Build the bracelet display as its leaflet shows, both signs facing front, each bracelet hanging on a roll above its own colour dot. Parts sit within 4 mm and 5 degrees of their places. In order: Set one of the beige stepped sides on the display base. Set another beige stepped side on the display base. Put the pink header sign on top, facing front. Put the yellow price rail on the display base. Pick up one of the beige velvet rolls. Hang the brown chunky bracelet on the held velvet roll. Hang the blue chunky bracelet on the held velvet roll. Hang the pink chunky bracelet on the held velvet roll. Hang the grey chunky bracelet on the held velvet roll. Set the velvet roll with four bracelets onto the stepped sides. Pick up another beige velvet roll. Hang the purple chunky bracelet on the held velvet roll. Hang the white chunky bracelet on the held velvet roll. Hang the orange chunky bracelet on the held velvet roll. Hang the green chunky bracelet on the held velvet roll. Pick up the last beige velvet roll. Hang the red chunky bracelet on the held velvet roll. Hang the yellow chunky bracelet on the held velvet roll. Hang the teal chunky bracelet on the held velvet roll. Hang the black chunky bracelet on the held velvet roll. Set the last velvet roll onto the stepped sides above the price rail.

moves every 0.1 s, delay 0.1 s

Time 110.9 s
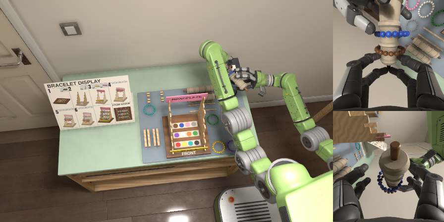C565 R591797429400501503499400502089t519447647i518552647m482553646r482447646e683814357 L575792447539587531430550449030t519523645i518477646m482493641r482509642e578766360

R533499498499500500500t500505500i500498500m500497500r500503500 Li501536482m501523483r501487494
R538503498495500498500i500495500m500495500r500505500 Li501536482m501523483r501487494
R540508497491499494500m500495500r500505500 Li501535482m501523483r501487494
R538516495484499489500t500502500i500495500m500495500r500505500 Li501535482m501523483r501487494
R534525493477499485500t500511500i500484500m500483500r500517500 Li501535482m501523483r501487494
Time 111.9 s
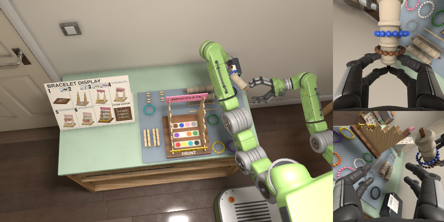C565 R618820422408538490463425556077t519453647i518547647m482546647r482453647e693815354 L576792447539587531430550449030t519523645i518477646m482493641r482509642e578766360

R490546481474499479500 Li501535482m501523483r501487494
R488545481474499479500 Li501535482m501523483r501487494
R489541482475499479500 Li501535482m501523483r501487495
R491535485479499480500 Li501535482m501523483r501487495
R494528488483500483500 Li501535482m501523483r501487495
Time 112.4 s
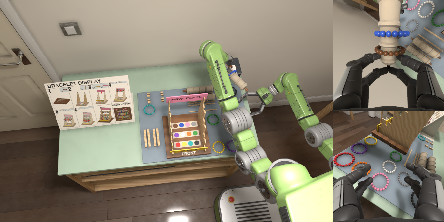C565 R613846411430560462442482579078t519453647i518547647m482547647r482453647e683807362 L576793447539587531430550449030t519523645i518477646m482493641r482509642e578766360

R497518492488500488500 Li501535482m501523483r501487494
R499510494493500493500 Li501535482m501523483r501487494
R500504496497500497500 Li501535482m501523483r501487494
Li501535482m501523483r501487495
Li501535482m501523483r501487495
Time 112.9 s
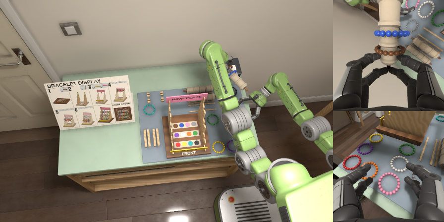C565 R612853409438563453440500580078t519453647i518547647m482547647r482453647e679803366 L576793447539587531430550449030t519523645i518477646m482493641r482509642e578766360

Li501535483m501523483r501487495
R501500499 Li501535482m501523483r501487494
R501506499 Li501535482m501523482r501487494
R500512498500501500500 Li501535483m501523483r501487495
R500516497 Li501535482m501523483r501487495
R501517498t500503500i500498500m500497500r500503500 Li501535482m501523483r501487495
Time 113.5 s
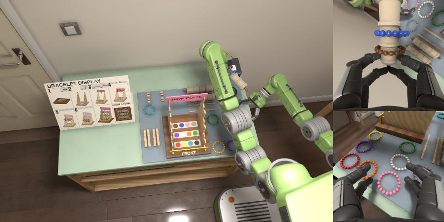C565 R611856408437563454441500581078t519453647i518547647m482547647r482453647e679804366 L576793447539587531430550449030t519523645i518477646m482493640r482509642e578766360

R501515498t500505500i500495500m500495500r500505500 Li501535482m501523483r501487494
R501510499t500505500m500495500r500505500 Li501535482m501523483r501487494
R501504499t500504500i500495500m500495500r500505500 Li501535482m501523483r502487494
Rt500504500i500495500m500495500r500505500 Li501535483m501523483r502487495
Rt500504500i500495500 Li501535483m501523483r502487495
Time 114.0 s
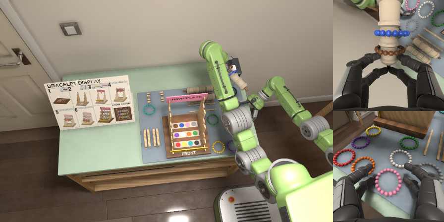C565 R611862409437563454441500581068t519458647i518542647m482543646r482456646e679804367 L576792446539587531430550449030t519523645i518477646m482493640r482509642e578766360

Li501535483m501523483r502487495
Li501535483m501523483r502487495
Li501535483m501523483r502487495
Li501535483m501523483r502487495
R502500498t500502500i500497500m500496500r500504500 Li502535483m501523483r502487495
R502499498t500507499i500490498m500489499r500511499 Li502535483m501523483r502487495
R502499498t500513498i500482497m500481498r500518498 Li502535483m501523483r502487495
Rt500498500i500503500m500495500r500504500 Li502535482m501523482r502487494
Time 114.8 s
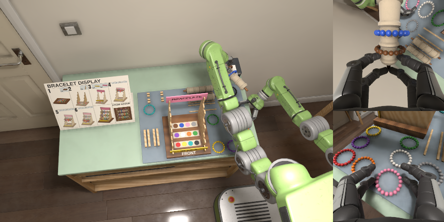C565 R611862409437563454441500581050t519466646i518533646m482542646r482459646e679804367 L575793447539587531430550449030t519523645i518477646m482493640r482509642e578766360

Rr500504500 Li502535482m501523482r502487494
Rm500495500 Li502535483m501523483r502487495
Rm500494500r500505500 Li502535482m501523483r502487495
R501498498m500493500r500506500 Li502535482m501523483r502487495
R501491498m500492500 L501499499499500499500i502535482m501523483r502487494
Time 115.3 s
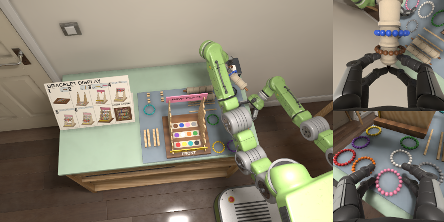C565 R611861408437563454441500581059t519462647i518538647m482542647r482459647e679805367 L576793447539587531430550449030t519523645i518477646m482493640r482509642e578766360

R501481498501500501500m500491500r500507500e502502496 L501500499i502535482m501523483r502487494
R502468496506500504500r500508500e507511486 Li502535483m501523483r502487495
R504459492511500508500m500491499r500509500 Li502535482m501523483r502487495
R505457487518500513500m500490499r500510500 Li502535482m501523483r502487495
R505459482525500518500 Li502535483m501523483r502487495
